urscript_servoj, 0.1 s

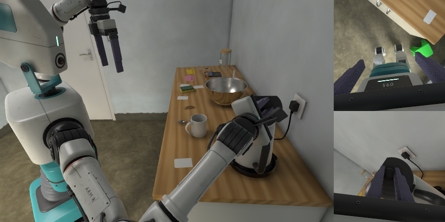R joints -14 78 38 96 -77 34 -145, 578 -528 294, 97 19 -14, -1 -57 -83, 23. L joints 157 0 -107 64 -23 107 -115, 304 -30 402, 0 0 -100, 0 -100 0, 128. Torso joints 345. Camera 22 -748 600, 52 70 -50, 77 -63 -8
servoj([-0.2517, 1.3544, 0.6619, 1.6731, -1.3517, 0.5943, -2.5289]) # right
rq_move(209) # right
servoj([2.7413, -0.0020, -1.8649, 1.1167, -0.4003, 1.8750, -2.0142]) # left
rq_move(0) # left
set_torso([0.345])

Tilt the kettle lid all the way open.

servoj([-0.2229, 1.2301, 0.6617, 1.6897, -1.2714, 0.5358, -2.6229]) # right
rq_move(219) # right
servoj([2.7424, -0.0003, -1.8648, 1.1201, -0.4004, 1.8741, -2.0140]) # left
